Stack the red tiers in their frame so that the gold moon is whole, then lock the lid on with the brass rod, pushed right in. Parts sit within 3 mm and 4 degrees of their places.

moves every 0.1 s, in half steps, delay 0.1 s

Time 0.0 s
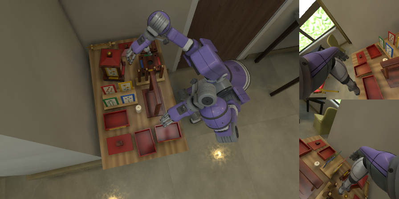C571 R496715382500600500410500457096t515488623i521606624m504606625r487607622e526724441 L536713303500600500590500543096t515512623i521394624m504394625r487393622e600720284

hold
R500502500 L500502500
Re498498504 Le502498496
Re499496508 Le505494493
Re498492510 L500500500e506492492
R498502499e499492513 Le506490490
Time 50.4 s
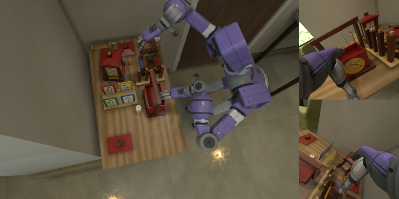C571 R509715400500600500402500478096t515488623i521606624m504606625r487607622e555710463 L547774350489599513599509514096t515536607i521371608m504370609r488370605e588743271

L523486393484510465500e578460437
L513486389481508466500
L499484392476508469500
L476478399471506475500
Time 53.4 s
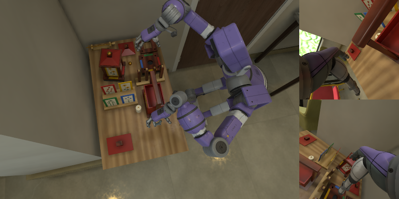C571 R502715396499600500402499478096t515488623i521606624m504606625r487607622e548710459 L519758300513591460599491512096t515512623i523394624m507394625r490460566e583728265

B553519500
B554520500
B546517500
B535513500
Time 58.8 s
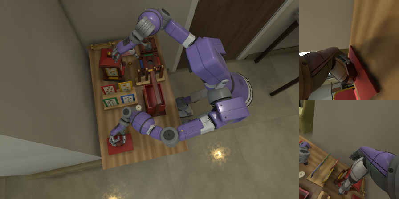C571 R478715381500600500402500478096t515488623i521606624m504606625r487607622e524710444 L463803282517561423598500522037t515481625i524429626m507430626r490460566e537750283

Lt501481496i499508498m499509497r500500497
Lt502469491i499512496m499514495
Lt503466490i498515496m499515495r500500497
L500490500t502467490i498516496m499517494r500500497
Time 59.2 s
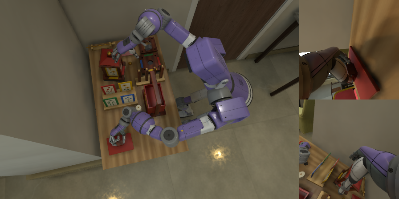C571 R478715381500600500402500478096t515488623i521606624m504606625r487607622e524710444 L463803282517561423598500522033t516478624i524430625m506431625r490460563e537750283

L500472500r500500497e499478493
L501454498500502500500t502469490i498517495e499468487
L504444500r500500497e504466480
L514444497503508499500e511466463
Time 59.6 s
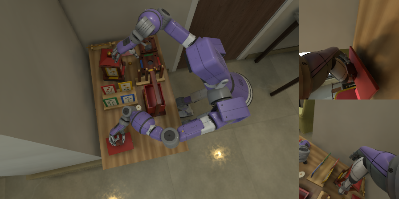C571 R478715381500600500402500478096t515488623i521606624m504606625r487607622e524710444 L463795282516561423598500521032t516478624i523430625m505431625r490460560e537745280

L531446493503518499500
L546446489503530499500r500499498
L557446487503536499500
L563446485504538500500
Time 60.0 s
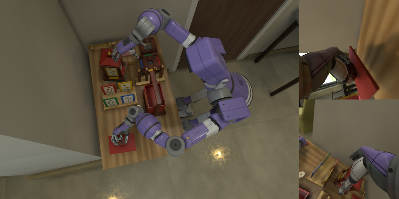C571 R478715381500600500402500478096t515488623i521606624m504606625r487607622e524710444 L471784280502563422600500502032t516478624i523430625m505431625r490459558e545738264

L567450484504538500500t501469489r500499499
L570446483505538498500e584464416
L575442481506540496500e599464417
L575444481506538496500t501469490r500499499e603472428
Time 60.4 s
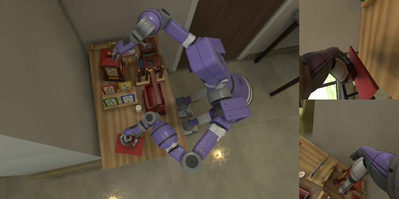C571 R478715381500600500402500478096t515488623i521606624m504606625r487607622e524710444 L484773277481565427597499474032t515478624i523430625m505431625r490458557e563731247

L573444480506536496500e608478436
L563452483506530496500e598484452
L548462487503522497500
L531478493503514497500
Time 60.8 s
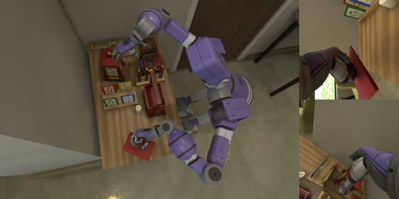C571 R478715381500600500402500478096t515488623i521606624m504606625r487607622e524710444 L497763274467568435589499454032t515478624i523431625m505431625r490457556e583728237

L512490498
hold
hold
hold
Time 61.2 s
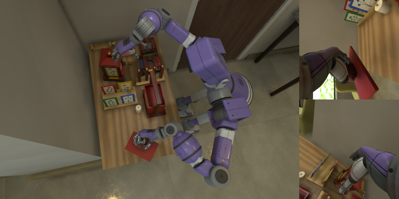C571 R478715381500600500402500478096t515488623i521606624m504606625r487607622e524710444 L499762274466569436587499451032t515478624i523431625m505431625r490457556e585727236

hold
B496500500
B486500500
B471500500
L506494500499500502500 B456500500
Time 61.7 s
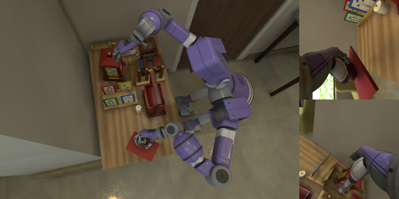C571 R482716382500600500402500478096t515488623i521606624m504606625r487607622e529710445 L503763275466569436587498451032t515478624i523431625m505431625r490457556e590727237

B445500500
B440500500
B439500500
B443500500
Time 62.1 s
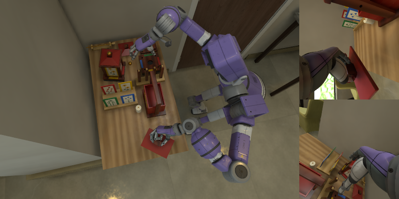C571 R506715387500600500402500478096t515488623i521606624m504606625r487607622e553710450 L527762280466569436587499451032t515478624i523431625m505431625r490457556e614727242

Lt500469490m500517493 B452500500
B465500500
B480500500
hold
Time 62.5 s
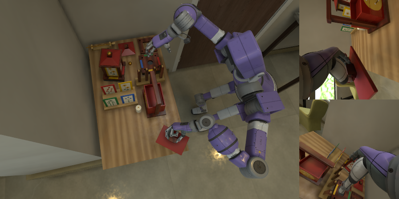C571 R523715391499600500402499478096t515488623i521606624m504606625r487607622e568710454 L544761283465569436587499451032t513478624i523431625m506431625r490457556e630727246

hold
hold
hold
L504498502
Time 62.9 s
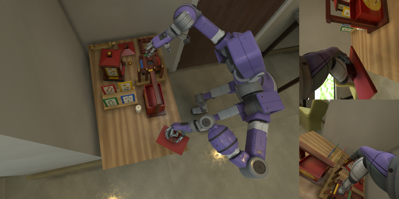C571 R521715390500600500402500478096t515488623i521606624m504606625r487607622e568710453 L542762283465569436587499451032t513478624i523431625m506430625r490457556e629727245

hold
Lt503469490
hold
hold
L504496506501506498500
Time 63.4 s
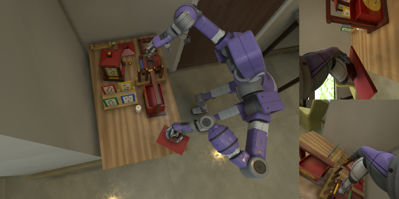C571 R522715391500600500402500478096t515488623i521606624m504606625r487607622e568710453 L543762283465569436587499451032t513478624i523431625m506430625r490457556e629727246

L507494514503514497500
L511492522505522498500
L515490528506528496500
L516488535505532493500
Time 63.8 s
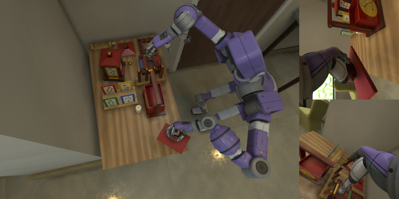C571 R522715390500600500402500478096t515488623i521606624m504606625r487607622e568710453 L544761287460571442581499442032t513478624i523431625m506430625r490457556e633727244

L516488539506536492500
L517490544507536494500
L515490547507538494500
L515490554504538495500t504469490m500518492
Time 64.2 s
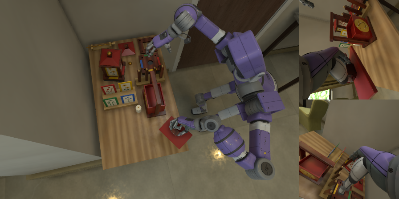C571 R522715391500600500402500478096t515488623i521606624m504606625r487607622e568710453 L547759296450575457564498423032t513478624i523431625m506431625r490457556e636727244

L513490562502538494500
L513492573502538496500e478488506
L510494580503536499500e471486508
L508500592503534503500e455488516
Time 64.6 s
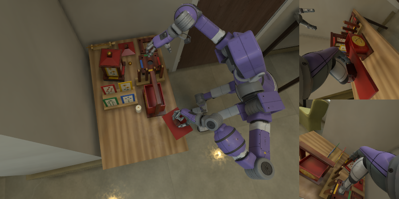C571 R522715390500600500402500478096t515488623i521606624m504606625r487607622e568710453 L549757310443577473540498408032t515478624i523431625m507431625r490457556e632725245

L502504600501528509500e440494521
L498508605501520513500e428496529
L494512608502514516500
L492516605501510518500
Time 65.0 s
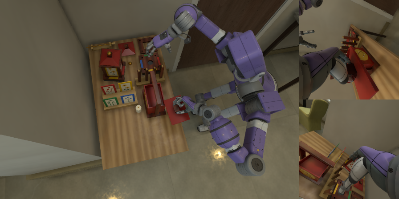C571 R522715391500600500402500478096t515488623i521606624m504606625r487607622e568710454 L549758332433573484523500403032t515478624i523431625m507431625r490457556e617724251

L486516602502508520500
L482518592502506520500
L476520579502504516500
L473520556502504512500
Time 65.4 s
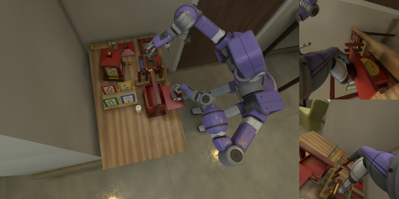C571 R522715391500600500402500478096t515488623i521606624m504606625r487607622e568710453 L545762352423563489518504402032t515478624i523431625m507431625r490457556e599731263

L473516530501502507500e474516526
L484508508
L496502500
hold
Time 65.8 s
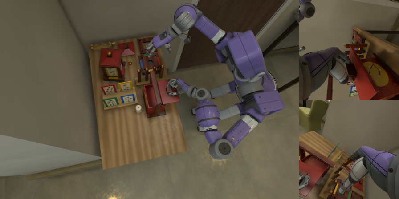C571 R522715391500600500402500478096t515488623i521606624m504606625r487607622e568710453 L540764358421560490516505402032t515478624i523431625m507431625r490457556e596733266

L500500500
hold
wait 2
L490502498497502501500
L476506495496502500500
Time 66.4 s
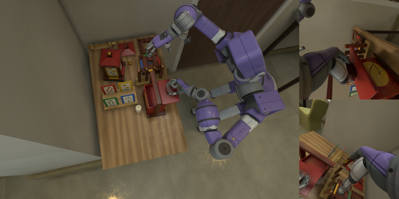C571 R522715391500600500402500478096t515488623i521606624m504606625r487607622e568710453 L540764358421560490516505401032t515478624i523431625m507431625r490457556e596733266

L464506492
L456504491
L450502490
L448502489
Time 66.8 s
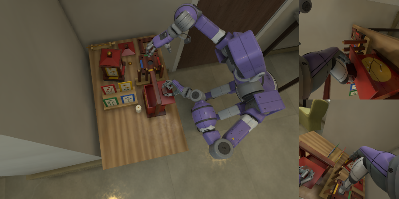C571 R522715391500600500402500478096t515488623i521606624m504606625r487607622e568710453 L531766356421560490516503401032t515478624i523431625m507431625r490457556e595732267

L450502490
L454502492
L462500493e492490510
L472500495e496486505
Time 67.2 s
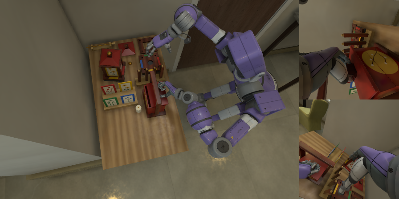C571 R522715391500600500402500478096t515488623i521606624m504606625r487607622e568710453 L521766354421560490516503401032t515478624i523431625m507431625r490457556e594731268

L484500496e499494502
hold
hold
hold
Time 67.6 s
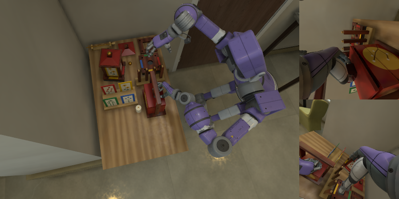C571 R522715390500600500402500478096t515488623i521606624m504606625r487607622e568710454 L519766353421560490515503401032t515478624i523431625m507431625r490457556e594731269

hold
L499502502498500499500
L501504503
L501506503
L501508503
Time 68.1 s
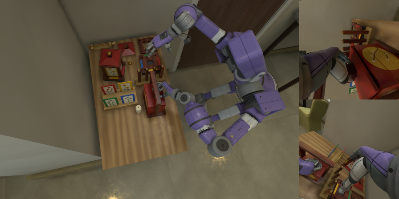C571 R522715391500600500402500478096t515488623i521606624m504606625r487607622e568710454 L519767354421560489516503401032t515478624i523431625m507431625r490457556e593731269

L500510500
L500510500
hold
L500504500
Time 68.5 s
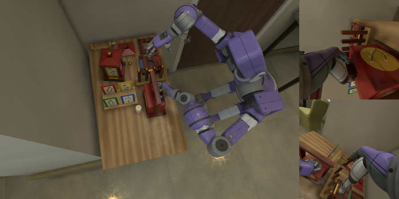C571 R522715391500600500402500478096t515488623i521606624m504606625r487607622e568710454 L519769354421560489515503401032t515478624i523431625m507431625r490457556e593732269

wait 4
Ri501500500r500492501
Ri502500500m501500500r500462496
Rm502500500r502437471
Ri502500500m502500500r502445450
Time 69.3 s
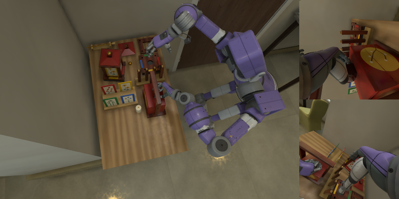C571 R522715391500600500402500478096t515488623i523605624m505606625r487569617e568710454 L519769354421560489515503401032t515478624i523431625m507431625r490457556e593732269

Rr503470453
Rr501494471
hold
Rr500501495
